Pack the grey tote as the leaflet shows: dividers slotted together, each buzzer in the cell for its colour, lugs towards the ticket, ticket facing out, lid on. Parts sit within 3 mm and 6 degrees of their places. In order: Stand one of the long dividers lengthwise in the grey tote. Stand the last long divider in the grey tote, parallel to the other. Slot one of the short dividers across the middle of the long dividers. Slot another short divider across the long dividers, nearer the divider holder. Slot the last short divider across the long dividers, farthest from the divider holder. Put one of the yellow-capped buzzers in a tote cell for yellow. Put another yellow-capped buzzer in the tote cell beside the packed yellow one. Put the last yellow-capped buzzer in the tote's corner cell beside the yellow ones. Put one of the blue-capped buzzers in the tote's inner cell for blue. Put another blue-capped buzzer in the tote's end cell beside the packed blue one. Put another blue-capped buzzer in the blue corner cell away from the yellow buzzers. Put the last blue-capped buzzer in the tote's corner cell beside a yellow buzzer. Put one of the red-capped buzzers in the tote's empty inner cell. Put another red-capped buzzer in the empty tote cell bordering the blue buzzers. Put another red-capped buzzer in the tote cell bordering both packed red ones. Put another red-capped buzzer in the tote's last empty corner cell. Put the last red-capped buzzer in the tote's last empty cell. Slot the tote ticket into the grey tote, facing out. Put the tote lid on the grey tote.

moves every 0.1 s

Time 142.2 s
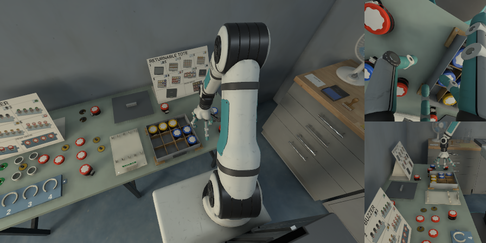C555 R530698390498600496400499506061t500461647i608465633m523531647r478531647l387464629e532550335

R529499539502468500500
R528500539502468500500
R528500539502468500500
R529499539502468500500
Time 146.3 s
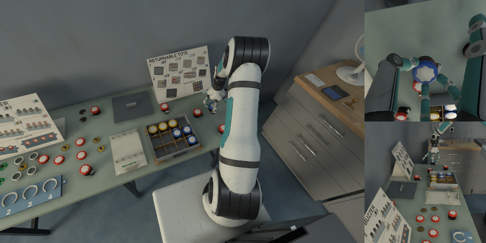C555 R548695421500600502436502423051t500467647i606465635m520527647r480527647l394465634e542564346

R456491481503491501500
R451498479503490501500
R451499479503490501500
R450499479503489501500
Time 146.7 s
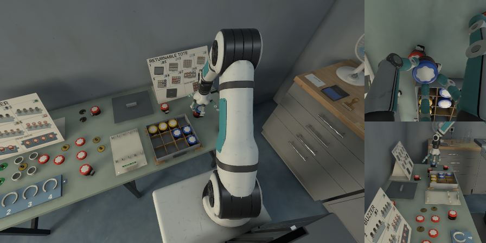C555 R526694412498600507449505414051t500467647i606465635m520527647r480527647l394465634e532556340

R450499478503489502500
R452499479504490502500
R455499480504491501500
R465503484502493501500
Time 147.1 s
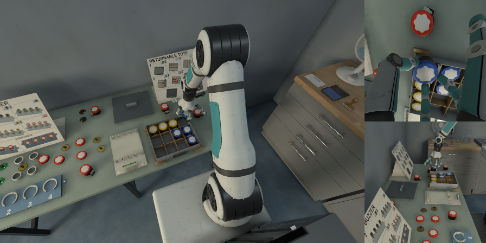C555 R505694404496599512462510408051t500467647i606465635m520527647r480527647l394465634e523552335

R477505490501495501500
R490504495
R498501499501499500500
hold
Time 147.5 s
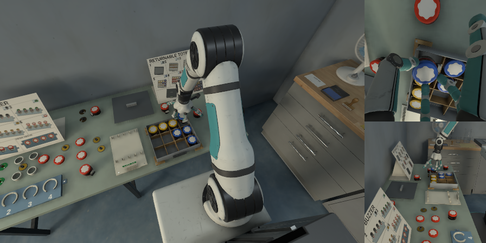C555 R501696402495599513465511407051t500467647i606465635m520527647r480527647l394465634e519552335

R501499499500500501500
hold
hold
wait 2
R502499500
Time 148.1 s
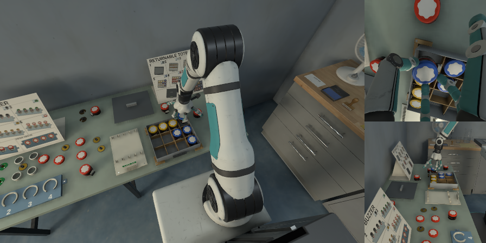C555 R501696402495599513465510407051t500467647i606465635m520527647r480527647l394465634e520552335

hold
Rr500498500l501501501
hold
hold
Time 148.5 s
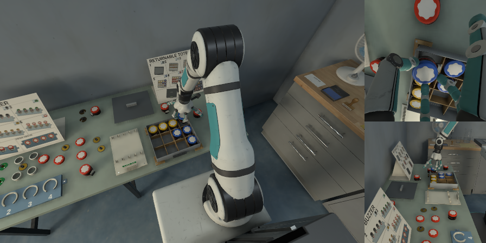C555 R501696402495599513465510407051t500467647i606465635m519527647r479527647l394466635e520552335

R501507500500500499500
R502515501501500499500
R501517500r502499499
R501515499
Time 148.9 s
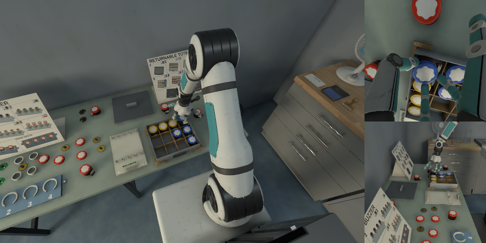C555 R501702402496599513465511407051t500467647i606465635m519527647r480527647l394466635e519555338

R501514499
R501512499t500502499m499498499
R501507499t500501500m500499500r500499500
Rt500499500m500501500r499500500
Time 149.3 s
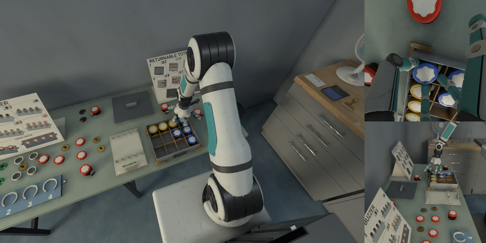C555 R501707402496599513465511407051t500467647i606465635m520527647r480528647l394466635e518558341

Rr499501500
Rt500498500m500501500
Rt500498500m501501500r499501500
Rt500496500m502501500r499502500
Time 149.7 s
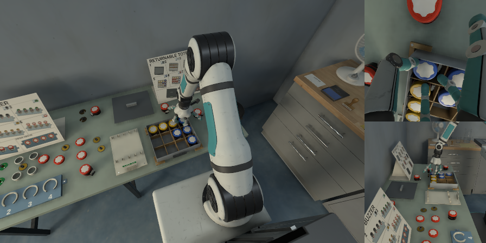C555 R501706402496599513465511407054t500466647i606465635m521529648r479529647l394466635e518559341

Rr499501500
Rt500495501
hold
Rt500495501
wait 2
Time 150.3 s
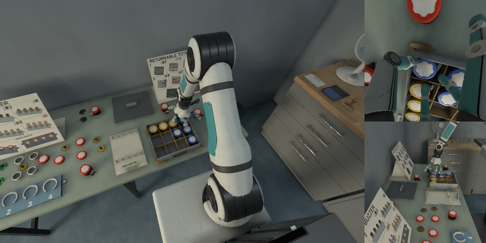C555 R501706402496599513465511407057t500464647i606465635m522529648r478529647l394466635e518558341

Rt500496501
R502496500
R503487501499499499500
R508482507497498499500t500497501
R515484519495496498500t500501500i502500499l498499499
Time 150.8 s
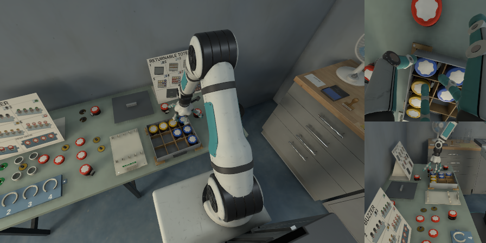C555 R503702404496599512467510406059t500460648i606465635m522529648r478529647l394466635e519557339

R520492528493494497500t500503499i504499497m499500499r501500500l496498497
R520501529492494497500t500504499i505499496l495498496
R516509523494495498500l496499497
R509513513497497499500i503499497l497499497
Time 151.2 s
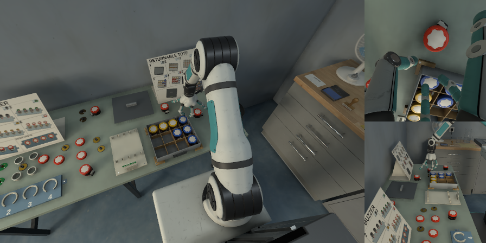C555 R510702415500600501475501403056t500464647i611464631m521529647r479529647l390464632e523564346

R503512504
R501506500l497499497
R501500499500500500500
R501499499
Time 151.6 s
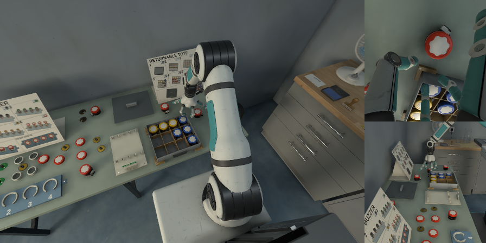C555 R511705417500600500476500403056t500464647i612464629m521529647r479529647l389464631e523568348

hold
hold
R500501499
R500502499
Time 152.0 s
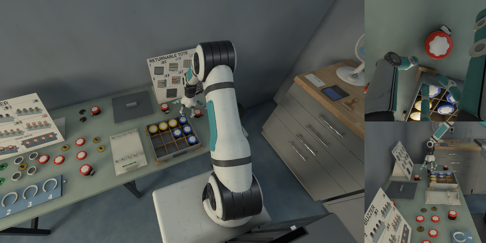C555 R511706416500600500476500403056t500464647i612464629m521529647r479529647l389464631e523568349

R500503500
R500503500
hold
R499501498
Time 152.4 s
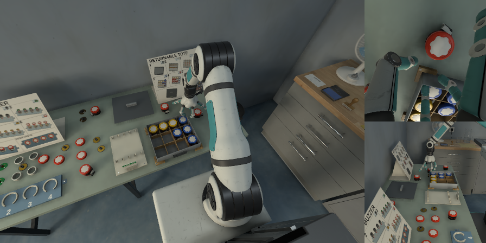C555 R511707417500600500476500403055t500464647i612464629m521529647r480528646l389464631e522569349

R499500498
hold
R500499499
hold
R500497499r499501500
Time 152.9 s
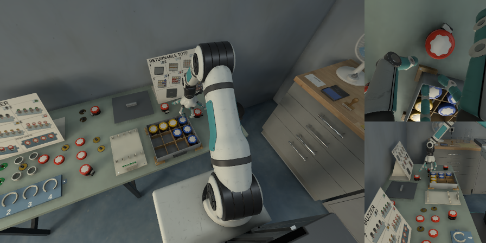C555 R510707416500600500476500403055t500464647i612464629m521529647r480528647l389464631e522569349

R501494499
R501492500
R501492500
hold
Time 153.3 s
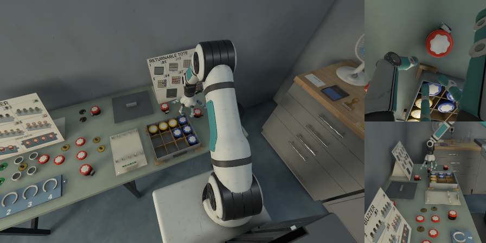C555 R511704417500600500476500403056t500464647i612464629m521529647r479529646l389464631e522567348

R501498499
hold
hold
R494488502
R485479505
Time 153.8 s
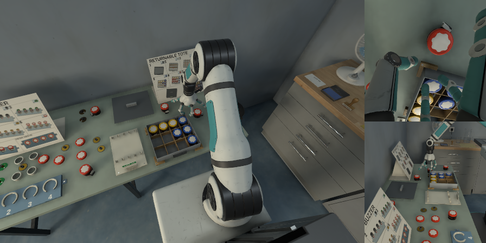C555 R508701417500600500476500403056t500464647i612464629m521529647r479529646l389464631e522566347

R470484511500501500500
R457494516t500498500m501501500r499501500
R450499518500501500500t500497500m502503500r498502500
R450499518r498502500
